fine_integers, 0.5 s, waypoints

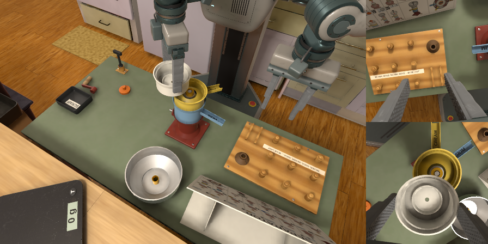R 567 15 273, 0 -1 -100, 70 71 -1, 105. L 511 311 246, 0 0 -100, 1 -100 0, 63. Base. Camera 970 275 716, -51 -28 -82, -50 87 2
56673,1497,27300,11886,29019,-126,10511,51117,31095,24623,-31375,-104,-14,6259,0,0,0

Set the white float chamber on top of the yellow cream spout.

54124,6021,26161,11886,29061,-37,9952,51128,31064,24623,-31371,-104,-23,6259,0,9,-2
